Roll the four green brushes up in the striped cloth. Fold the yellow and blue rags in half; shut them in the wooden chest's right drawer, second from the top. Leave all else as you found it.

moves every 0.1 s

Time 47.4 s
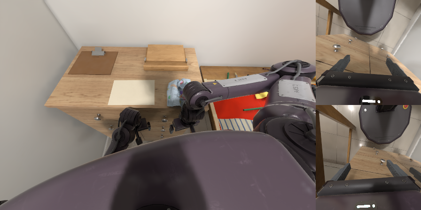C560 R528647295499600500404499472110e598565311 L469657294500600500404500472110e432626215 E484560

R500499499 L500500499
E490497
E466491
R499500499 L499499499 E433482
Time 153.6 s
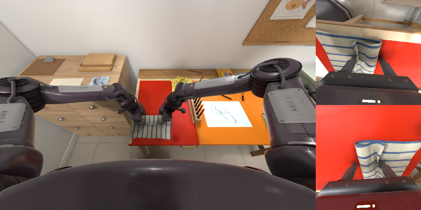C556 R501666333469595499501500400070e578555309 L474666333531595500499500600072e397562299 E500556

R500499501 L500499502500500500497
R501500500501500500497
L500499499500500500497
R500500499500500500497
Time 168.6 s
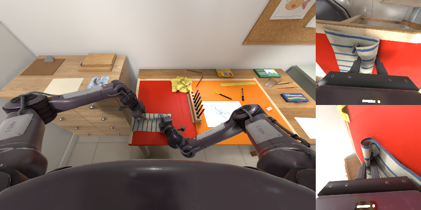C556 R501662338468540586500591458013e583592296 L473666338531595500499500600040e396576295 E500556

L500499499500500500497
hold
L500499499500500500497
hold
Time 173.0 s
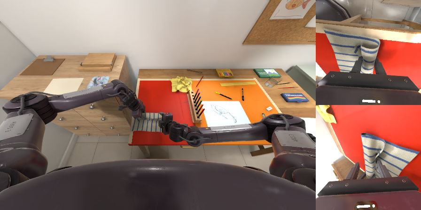C556 R500656331468567567500570429059e601588284 L473666338531595500499500600034e396576295 E500556

R500497502486499499500
R500498503485499499500
R501499504484500499500
R501499505483500500500
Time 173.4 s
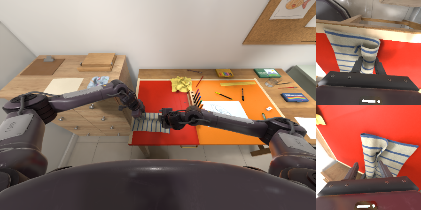C556 R500655334468581550500553415060e601592282 L473666338531595500499500600034e396576295 E500556

R502500506483500500500
R501501505483499499500
R500501504483499499500
R500501503483500499500
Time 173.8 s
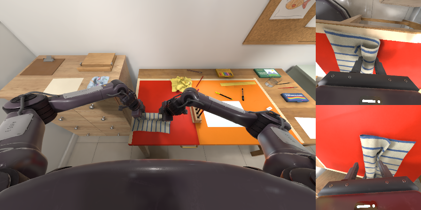C556 R501656336468591527501529404060e593592288 L473666338531595500499500600034e396576295 E500556

R501503503483500499500
R501503502485500500500
R500502502487500500500e485492515
R500502500489500500500e488488515
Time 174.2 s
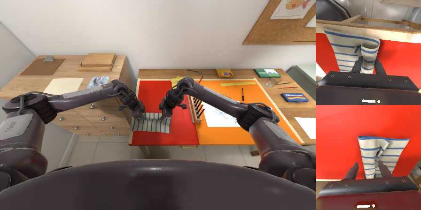C556 R501657337469595506501506400060e586590295 L473666338531595500499500600034e396576295 E500556

R500501500492500500500
R501501500495500500500e493493508
hold
hold
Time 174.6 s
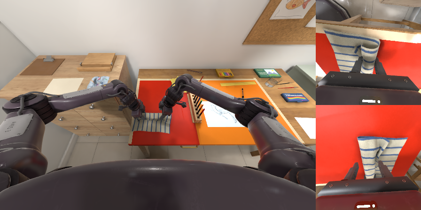C556 R501658338469595500501500400060e584587298 L474666338531595500499500600034e396576295 E500556

hold
hold
hold
hold
R500499500
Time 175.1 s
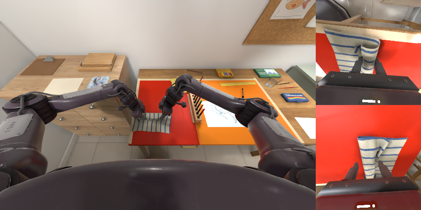C556 R501658338469595500501500400060e584587298 L474666338531595500499500600034e396576295 E500556

hold
hold
hold
L500499499500500500514
hold
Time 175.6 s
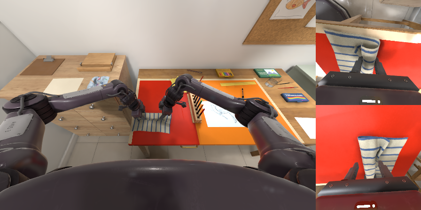C556 R501658338469595500501500400060e584587298 L474666338531595500499500600034e396576295 E500556

hold
hold
hold
L500499499500500500497
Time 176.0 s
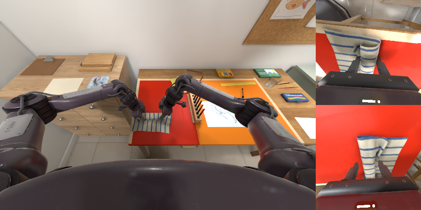C556 R501658338469595500501500400060e584587298 L473666338531595500499500600048e396576295 E500556

L500499499500500500490
L500500499500500500490
hold
L501499499500500500509
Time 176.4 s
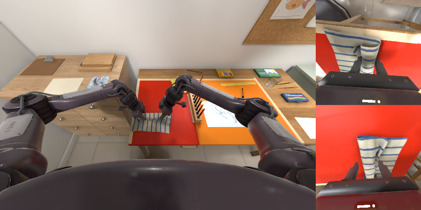C556 R501658338469595500501500400060e584587298 L473666338531595500499500600038e396576295 E500556

hold
L500499499
hold
hold
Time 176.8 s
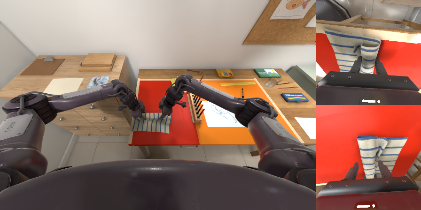C556 R501658338469595500501500400060e584587298 L473666338531595500499500600038e396576295 E500556

hold
hold
hold
hold
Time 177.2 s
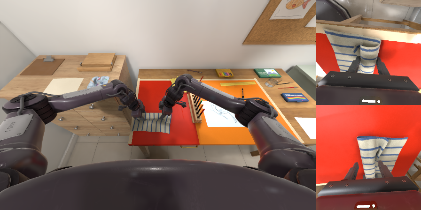C556 R501658338469595500501500400060e584587298 L473666338531595500499500600047e396576295 E500556

hold
hold
R500499499500500499497 L500497499
Re498494504 L500494499
R501499500 L501490500
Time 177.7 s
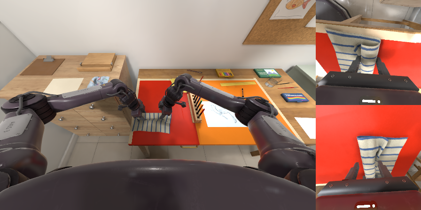C556 R501658338470595500501500400057e584586299 L473665338531595500499501600047e396575294 E500556

R501498500500500500497e501493503 L501488500501500501500
R501497500502500500500 L501486500502500501500
R501497501504500500497 L500485501504500500494
R500497502506500500500 L500487502507500500500
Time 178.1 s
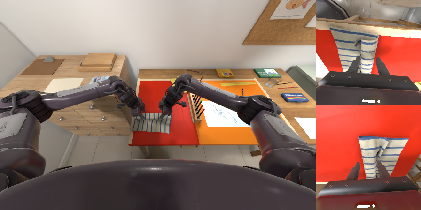C556 R501657339470595504501504400051e585584299 L473659339531595505499496600047e394573294 E500556

R500497504509500500497 L500489504509500500500
R501497505512500500500 L500492505512500500494
R501496506515500500497 L501494507515500500494
R500496507517500500500 L501495507517500500494
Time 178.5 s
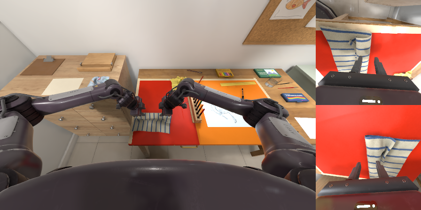C556 R501655342470593522501524403045e589585296 L474655342531592523499476597033e390573290 E500556

R500496508518500501497 L500495507518500500494
R500496508518500501500 L500497507518500500494
R500497508518500500497 L501497508518500500494
R500499508518500500500 L500499508518500500494e493503490
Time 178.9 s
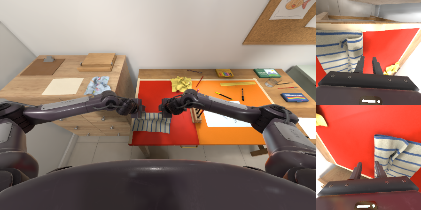C556 R501654346469583547501549413039e595586291 L474654346530582548499450587021e385574285 E500556

R500500509518500500497 L500500509518500500494
R500501509518500500500 L500501509518500500494
R500502508518500501497 L501503508518500500494
R501504508517500501500 L500504508518500500495
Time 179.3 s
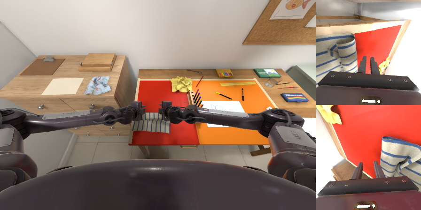C556 R501655350469568567501571429033e599587288 L474655350530567568500429570010e383577281 E500556

R500505507517500501497e493499506 L500505507517500500496
R500507506516500501500e488502509 L500507505515500499500
R500508504514500500497e486506508 L501509504514500499497
R500508502511500500500 L500509502511500500500
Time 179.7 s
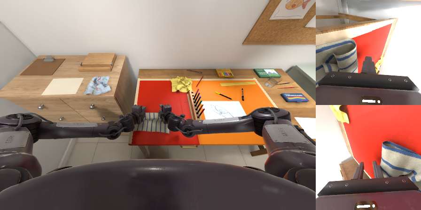C556 R501659352469552580501584446027e595588291 L473659352530551581500416554000e386583281 E500556

R500508500508500501497 L500507500508500500500
R500506499506500501500 L500506499506500500500
R501504499504501500497 L501504499505500500500
R501502499502500500500
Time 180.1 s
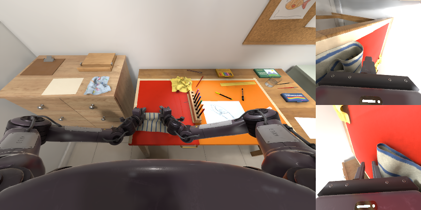C556 R501662352469545584501588453021e590591292 L473662352530544585500411547000e390588281 E500556

R500500499501500500497 L500500499
hold
R500499499500500500497
hold
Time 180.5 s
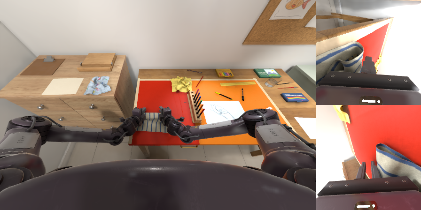C556 R501662352469545584501588453015e590592292 L473662352530544585500411546000e390588281 E500556

R500499500500500501497
hold
R500499499500500500497
hold
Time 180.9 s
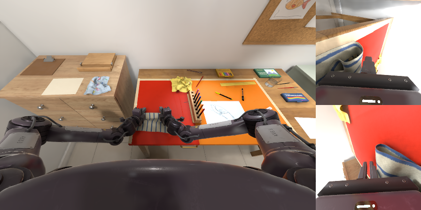C556 R501662352469545584500588453007e590592291 L473662352530544585500411546000e390588281 E500556

R501499499500500500497
hold
hold
R500500498
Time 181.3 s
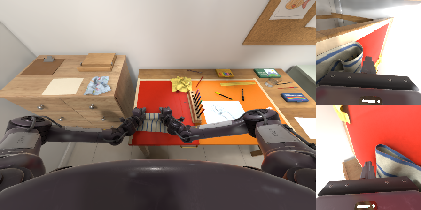C556 R501662352469545584500588453000e590592291 L473662352530544585500411547000e390588281 E500556

R500500496 L500500497
R500499494 L500500495
R500499493 L500499494
R500499492 L500498493
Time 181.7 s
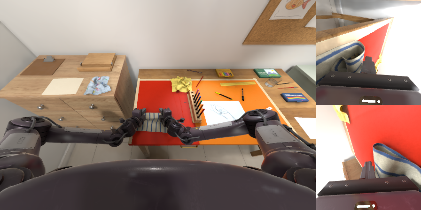C556 R501662350469545584500588453000e591592291 L473662350530544585500411547000e389588281 E500556

R500499491 L500499491
R501499491 L500499491
R501499491 L501498491
R500498491 L501498491
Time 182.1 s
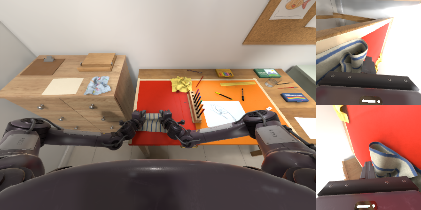C556 R501662347469545584501588453000e591592290 L474662346530544584500412547000e389589280 E500556

R500498490e499499502 L500498491e500499501
R500498490 L500498490
R500498491 L501498491
R500498491 L500498491
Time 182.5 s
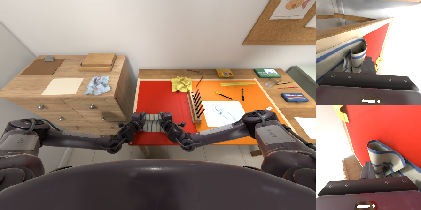C556 R501661343469545584500588453000e591592291 L473661343530544585500411547000e389589279 E500556

R501498491 L500498490
R500498492 L501498491
R500499493 L501499493
R500499494 L500499496
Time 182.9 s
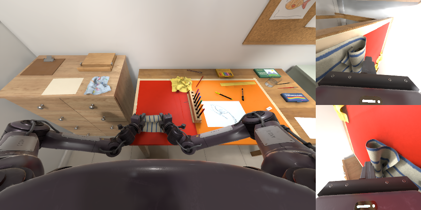C556 R501661340469545584501588453000e590593290 L473661340530544585500412547000e388589279 E500556

R500499496 L500499497
hold
L501499498
R501499499
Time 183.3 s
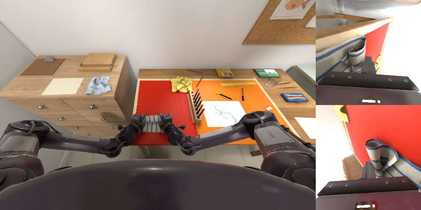C556 R501661339469545584500588453000e590593290 L473661339530544585500411547000e388590278 E500556

hold
hold
hold
R500499498 L500499498
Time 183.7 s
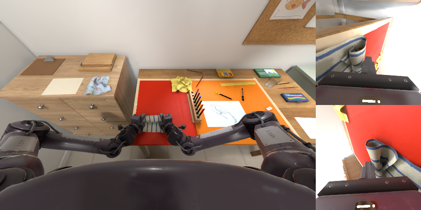C556 R501660339469545584500588453000e591593290 L473661339530544585500411547000e388590278 E500556

R500499496 L500499497
R500500494 L500499495
R500499494 L500499493
R500499492 L500499492499499500500
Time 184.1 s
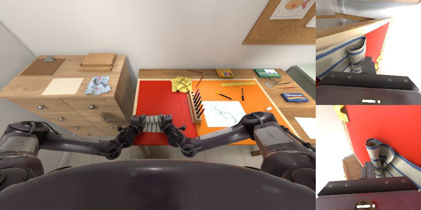C556 R501660337469545584500588453000e590594290 L473660337530544584499412547000e388590278 E500556

R500499491501499500500e501505495 L500500491
R500499490e502507492 L500499490500500500500
R501499490e502506492 L501499490
R501499491 L501499490
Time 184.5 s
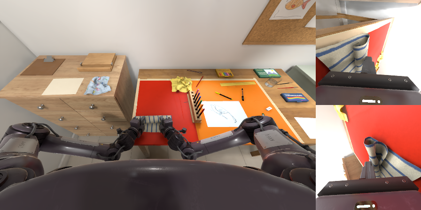C556 R501661333468544584501588453000e591597287 L473661333529545584499412547000e388591277 E500556

R500499491 L501499491
R500499491 L500499491499500500500
R500500490499500500500 L500499490
R500500490 L500500490
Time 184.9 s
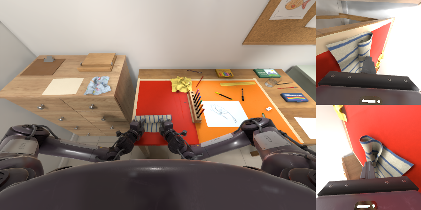C556 R501661329468545583501588453000e591598286 L473661329530546584499412548000e387592275 E500556

R500500490499500500500e502506493 L501500490499500500500
R500499490e503507491 L501500490
R501499491499500500500e503505492 L500500491499500500500
R500499492 L500499492
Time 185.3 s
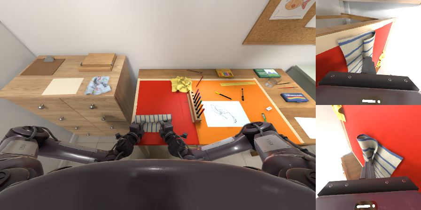C556 R501660326468546583501587451000e592600283 L473660325530547583499413550000e387592274 E500556

R500500493499500500500 L500499493499500500500e501499502
R500500495 L501500494
R501500496 L501500496
hold
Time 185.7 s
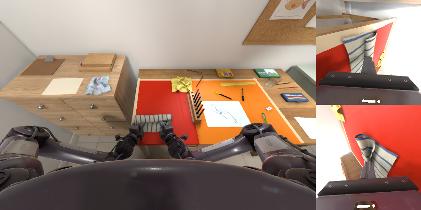C556 R501660324468547582501587451000e592601282 L474661323530548583499414550000e387592275 E500556

L500499499
hold
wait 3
Re504506488
Re508512476
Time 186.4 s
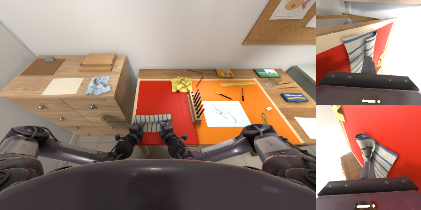C556 R501661324468547582501587451000e593602280 L474661323530548583499414550000e387592274 E500556

R501499498e509513472
Re507512472
R500499499e505511472
Re503511472
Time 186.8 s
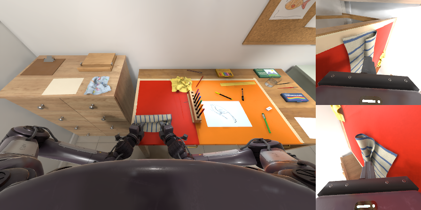C556 R501661324468547582501587451000e596608267 L473661324530548583499414550000e387592275 E500556

Re502511472
Re500510472
Re498509472
Re497509471
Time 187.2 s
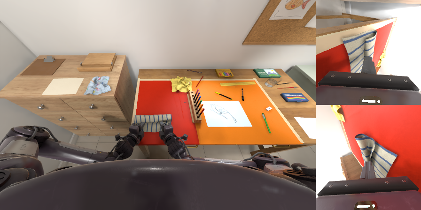C556 R501661324468547582501587451000e596612254 L473661324530548583499414550000e387592275 E500556

Re495509471
R500499499500500500527e494507473 L500499499500500500527
R501498498498501500500e497504484 L498498499498500500500
R502496497495501499500e500501495 L496497498495499501500
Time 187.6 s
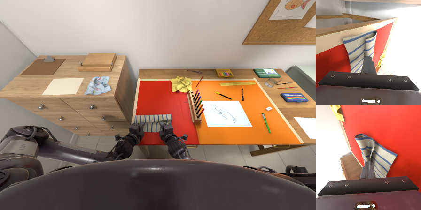C556 R501660324469548582501586449000e595615244 L473660324530549582499414551000e386591275 E500556

R503494496492502499500e502499500 L494496498492498501500
R503493494490502499500 L492494498490498501500
R503493493487503498500 L492494496487498502500
R503493492484503497500 L492494495485498502500
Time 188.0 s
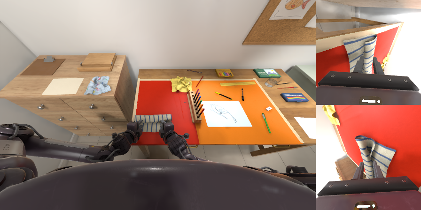C556 R502658321472561574501577436027e595615244 L470658323526562574499423564027e381584273 E500556

R503494493485502498500 L494495495485498502500
R502496493486502498500 L496497495486499502500
R501498493486502498500 L498499494486499502500
R500498493486501498500 L499501493486499502500
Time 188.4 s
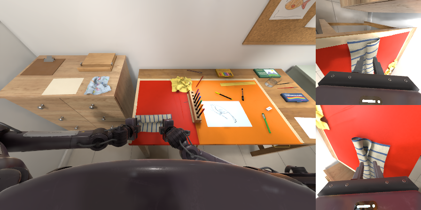C556 R503656319477578559501561420027e593616243 L468657321523577560499439579027e376576270 E500556

R501500493486501498500 L498501492485499502500
R501501493485501498500 L499501491483499502500
R501501493484501498500 L499502491482499502500
R501503493483501498500 L499503493482499503500e516500526
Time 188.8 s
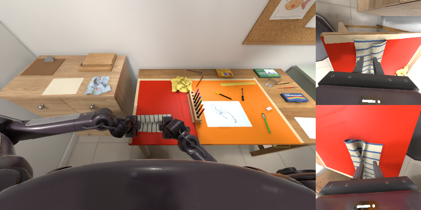C556 R504656316481590539501540409027e574624229 L467657318520589540499459591027e379576276 E500556

R501505494483501498500 L500504493482499503500
R501506495483501498500 L501505494482499503500
R500506496484501498500 L501506494482500502500
R500506497486500498500 L501506495485500502500
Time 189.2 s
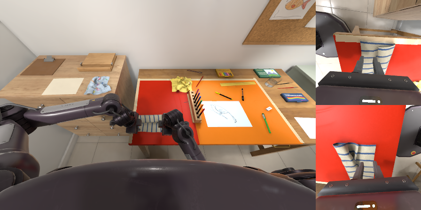C556 R504659314484598515501515401027e553627227 L467659316516598515499485599027e386576285 E500556

R500506498488500498500 L501505496488500502500
R500505499491500498500 L502504498491500501500
R501503499495500499500 L501503498494500501500
R501501499498500500500 L501501498497500501500
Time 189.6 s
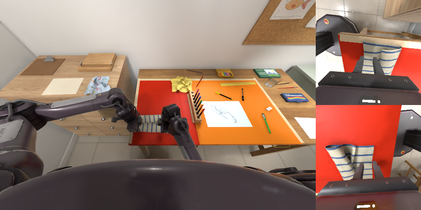C556 R504662313486599500501501400027e546627231 L467662315514599501499499600027e391577289 E500556

hold
L501499499
hold
hold
R501502500 L501502500
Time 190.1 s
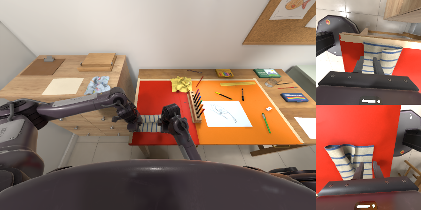C556 R504662313486599500501500400027e546627232 L467662315514599500499500600027e391577290 E500556

R501504500 L500505500
R501507501 L500507500
R501509502 L500509500
R501507502 L501508500
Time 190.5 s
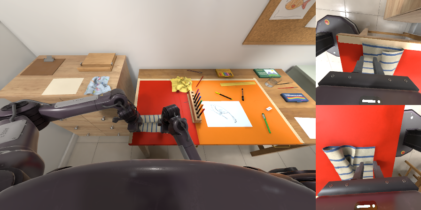C556 R504665314486599500501500400027e546627232 L467665316514599500499500600027e391579290 E500556

R501505501 L501505500
L501502500
hold
hold
R501500499
